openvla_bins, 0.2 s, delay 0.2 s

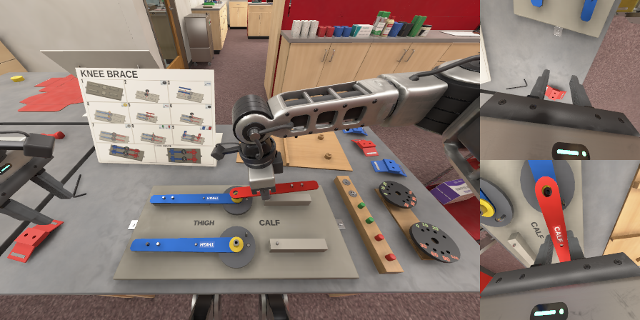R 63 74 405, 21 66 72, -1 -74 68, 27. L -350 86 298, 0 69 73, 1 73 -69, 40. Base. Head 0 47. Camera 428, 0 -68 -73

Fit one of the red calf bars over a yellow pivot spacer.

128 130 130 128 128 128 1 128 128 128 128 128 128 94 128 128 128 128 128
